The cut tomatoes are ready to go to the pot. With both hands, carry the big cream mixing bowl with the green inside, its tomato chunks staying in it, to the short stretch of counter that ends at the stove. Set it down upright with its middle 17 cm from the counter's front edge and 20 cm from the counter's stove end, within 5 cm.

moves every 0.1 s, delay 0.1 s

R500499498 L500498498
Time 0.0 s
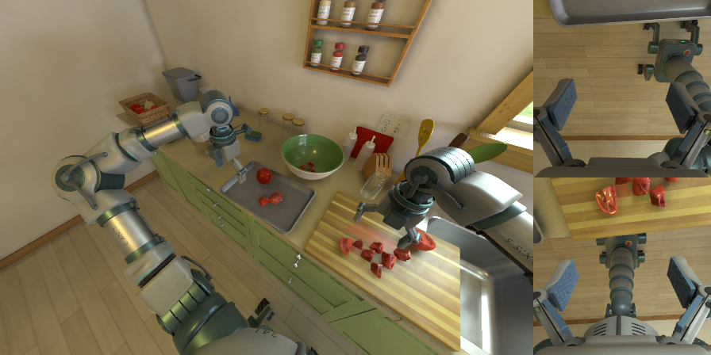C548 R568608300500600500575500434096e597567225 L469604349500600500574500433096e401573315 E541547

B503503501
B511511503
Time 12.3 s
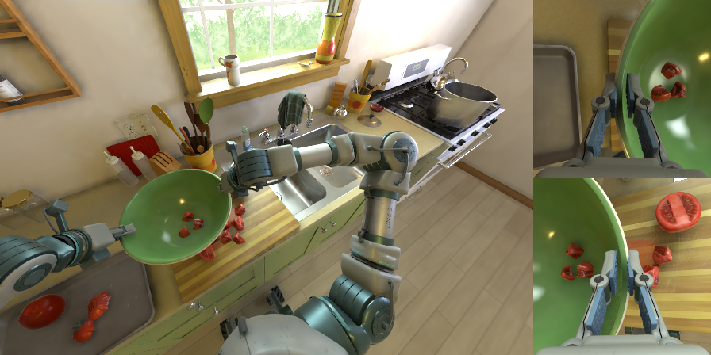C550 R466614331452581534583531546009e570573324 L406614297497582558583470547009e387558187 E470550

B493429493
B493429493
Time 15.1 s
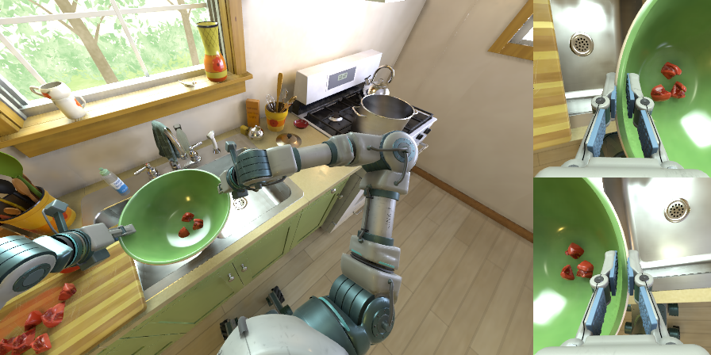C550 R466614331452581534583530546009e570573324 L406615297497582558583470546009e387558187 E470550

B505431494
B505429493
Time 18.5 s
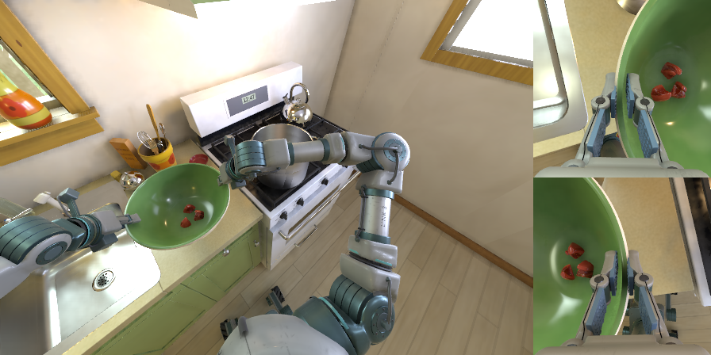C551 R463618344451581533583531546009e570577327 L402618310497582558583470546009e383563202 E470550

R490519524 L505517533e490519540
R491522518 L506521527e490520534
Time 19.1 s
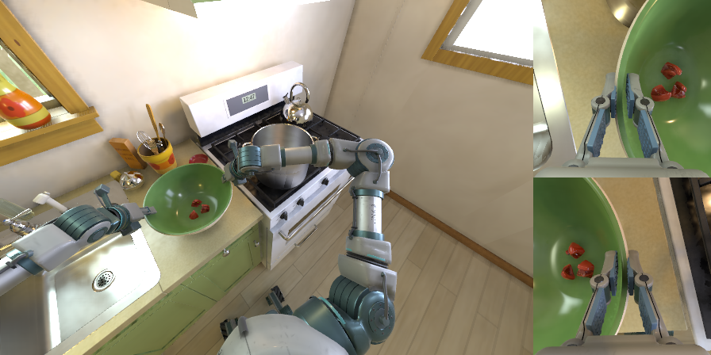C551 R461634355451580533583531546009e569585331 L401634322497581558583470546009e377573215 E470550

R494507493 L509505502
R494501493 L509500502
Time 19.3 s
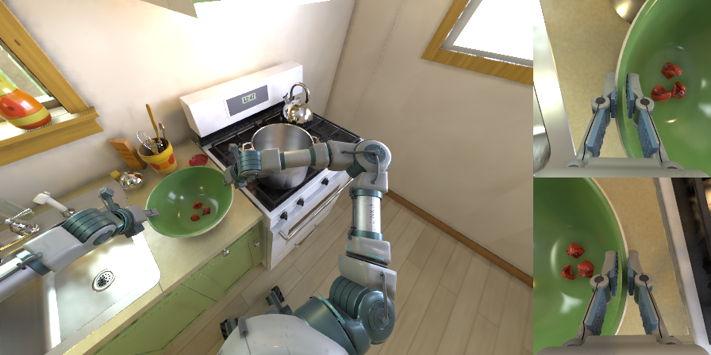C551 R461637355451580533583532546009e569586332 L401637322497581558583470546009e376576216 E470550

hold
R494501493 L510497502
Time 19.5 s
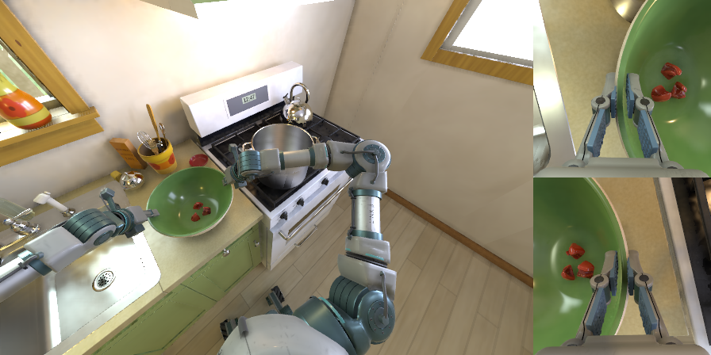C551 R461637356451581533583531547009e568587333 L401638322498581558583469546009e376576217 E470550

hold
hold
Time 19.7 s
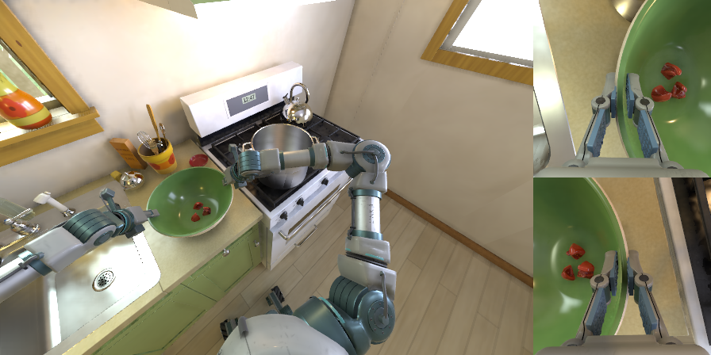C551 R461637356451580533583531547009e568587333 L401638322498581558583469546009e375577217 E470550

R498501495 L506496501
R501501497500501501527 L504496499502499500527
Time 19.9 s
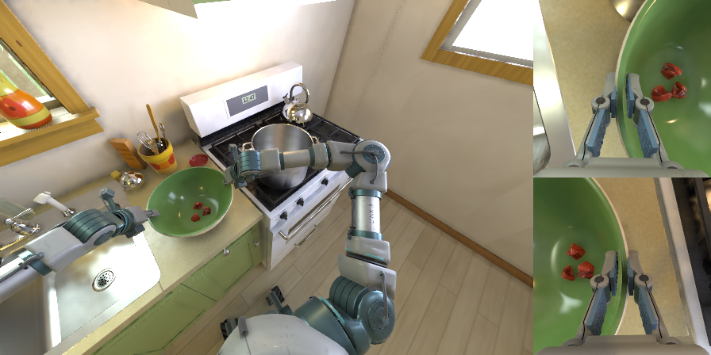C551 R461637356451580534583531547009e568587333 L401638322498581558584469546008e375577217 E470550

L503497499
R502499499500502500500 L502496499501499500500
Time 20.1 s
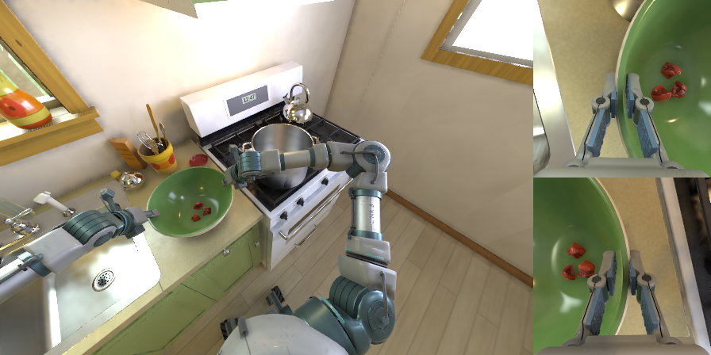C551 R461638355450580533582532547020e569587333 L401638322498581559583469546008e375577217 E470550

hold
hold
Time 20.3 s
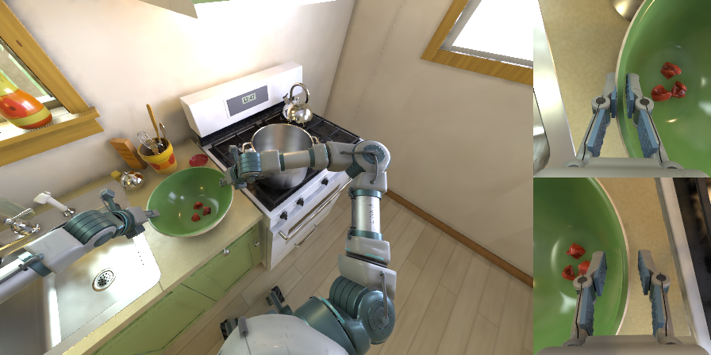C551 R461638355451580534583532546036e568587333 L401638322498581559583469546010e375577217 E470550

hold
hold
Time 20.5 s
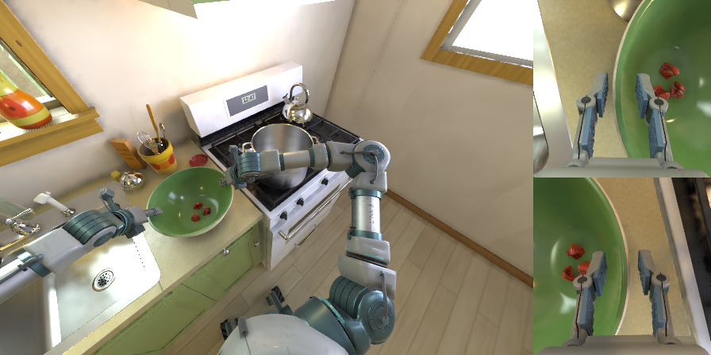C551 R461638356451580534583532546036e568587333 L401638322498581559583469546036e375576217 E470550

hold
R501497499500500500503 L501498499500500500503
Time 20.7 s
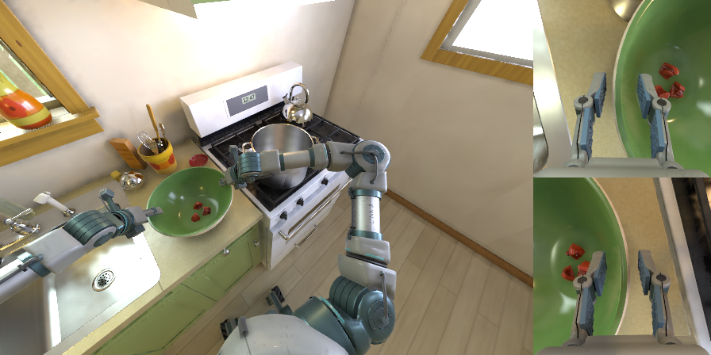C551 R461638356451580534583532546036e568587333 L401638322498581559583469546036e375576217 E470550

R504492497 L501492495
R509485493500500500507 L501484490500500500506
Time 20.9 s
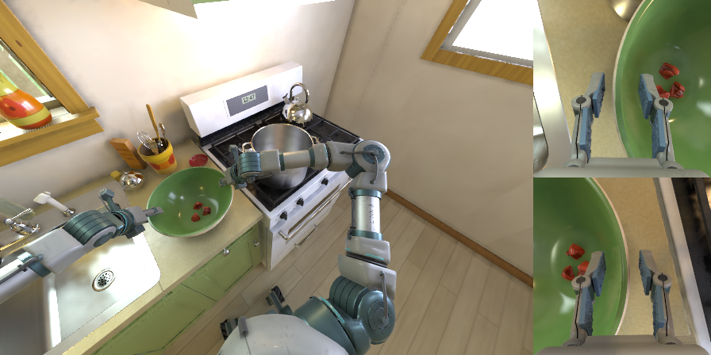C551 R461637355451580534583532546039e568587333 L401637322498581559583469546039e375576216 E470550

R515474489 L502474483
R518465486500500500506 L503466478500500500506
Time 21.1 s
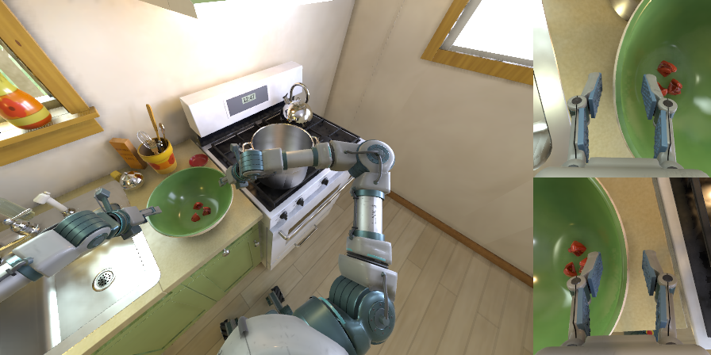C551 R463634354451580534583532546045e570586332 L401633320498581559583469546045e375576214 E470550

R518461485e516486489 L503461477
R518460485500500500506 L503460478500500500506
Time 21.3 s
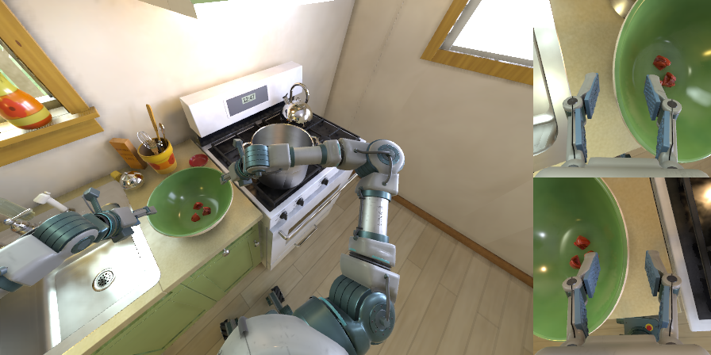C551 R467626351451580534583532546051e573584330 L401626315498580559583468546051e375574209 E470550

R516460486 L504460480
R514461487 L504461482e504494487
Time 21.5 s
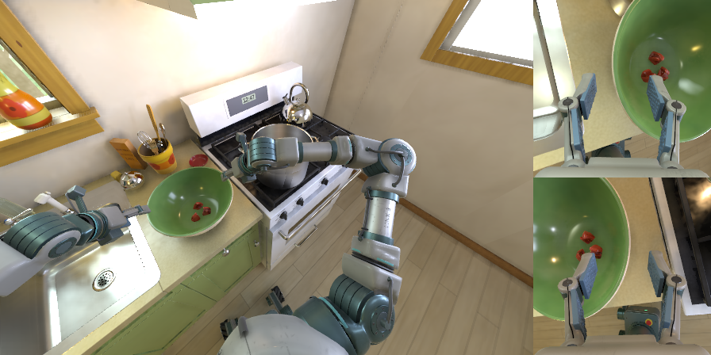C551 R471618348451580534583532546057e577581328 L402618310498580560583468545057e375573204 E470550

R509468490 L504468487e503496493
R506478493 L503478492e503496498
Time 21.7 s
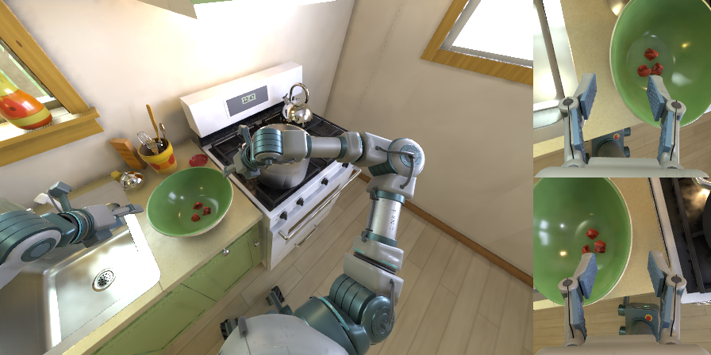C551 R473610346451580534583532546057e579579326 L403610307498580560583468545057e376571200 E470550

R503489497 L501488497e502497501
R501495499500500500503 L501495499500500500503e501499503
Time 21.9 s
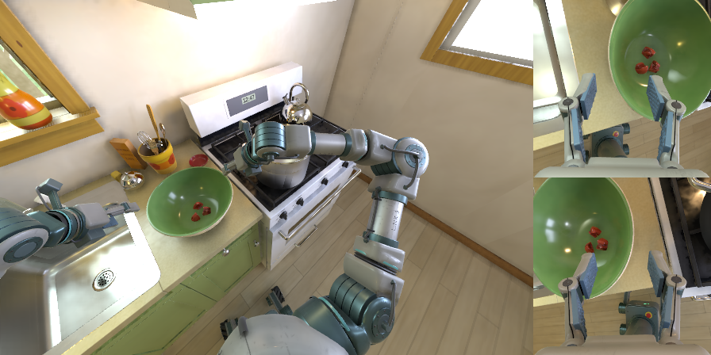C550 R474606345451580534583531546057e580577325 L403606306498580559583468545057e376571199 E470550

Le500500503
L501499499
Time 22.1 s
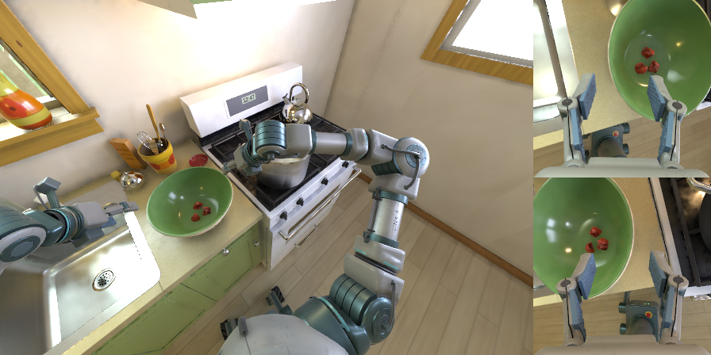C551 R474606344451580534583531546061e580577324 L403606306498581559583468546060e377570198 E470550

hold
hold
hold
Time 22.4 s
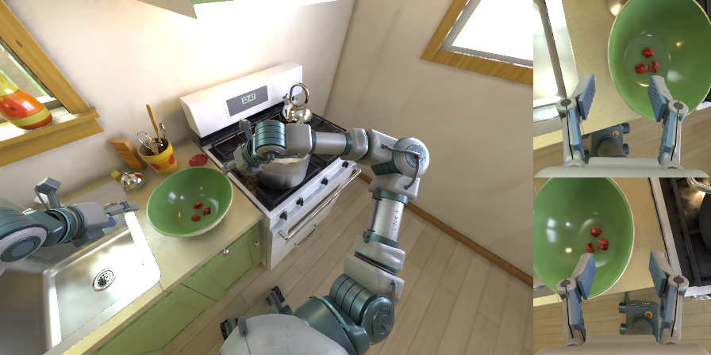C551 R474606344451580534583531546060e580577324 L403606306498581559583468546060e377570199 E470550

hold
R499499499 L499499499
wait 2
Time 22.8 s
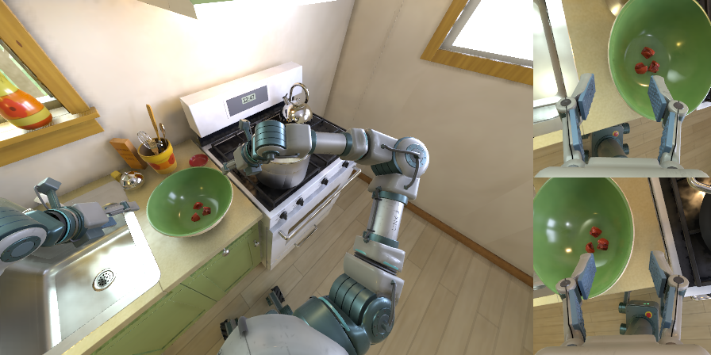C551 R474606345451580534583531546060e579577324 L403606306498580559583468545060e376571199 E470550

hold
hold
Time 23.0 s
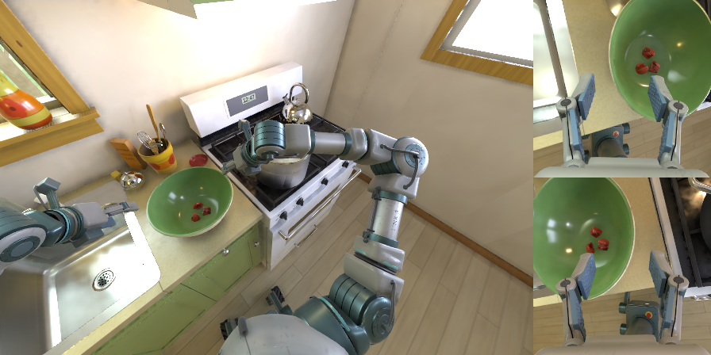C551 R474606345451580534583531546061e579577324 L403606306498580559583468546060e377571198 E470550

hold
hold
